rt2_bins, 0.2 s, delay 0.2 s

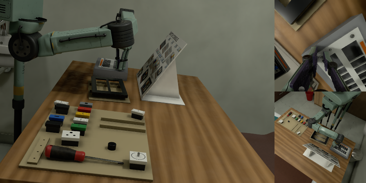R 471 442 69, 0 0 -100, -95 32 0, 15. Base. Camera 939 -1144 454, -21 93 -29, 96 26 14

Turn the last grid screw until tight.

0 130 128 128 128 128 209 224 128 128 128
